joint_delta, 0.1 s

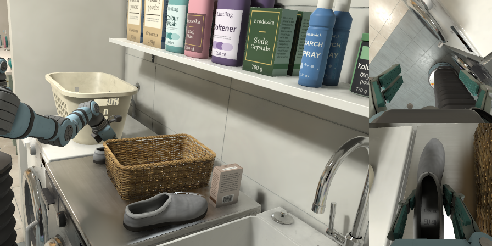R joints 58 -5 39 -25 -69 -131, 653 -246 41, 48 -32 -82, -66 -75 -9, 55. L joints 68 0 46 0 -114 0, 553 212 118, 0 0 -100, 0 -100 0, 120. Torso joints 342. Camera -548 -740 580, 94 18 -30, 21 -97 8

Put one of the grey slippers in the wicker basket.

R506499546506452478491 L498500504500498500500
